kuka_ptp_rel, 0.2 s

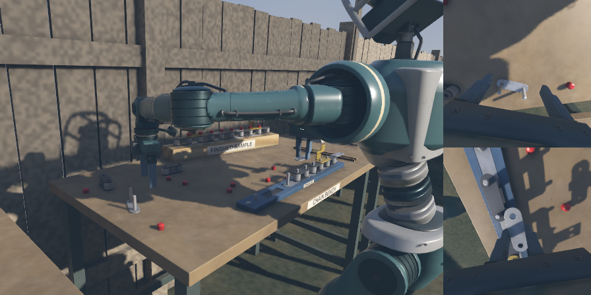R joints 91 41 -100 114 -93 81 -26, 399 -139 90, -1 0 -100, 99 16 -1, 29. L joints 86 64 -93 75 -89 83 -92, 498 460 86, -1 -1 -100, -98 21 0, 92. Torso joints 420. Base. Camera -334 850 417, 76 -60 -25, -62 -79 3

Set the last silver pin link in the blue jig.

R: PTP_REL {A1 0.45, A2 0.07, A3 0.31, A4 0.16, A5 0.53, A6 0.42, A7 0.01}
R: GRIP(0.4)
L: PTP_REL {A1 1.25, A2 -1.42, A3 -2.75, A4 -8.16, A5 1.87, A6 -1.40, A7 -8.44}
SET_torso({t1 -4.3})
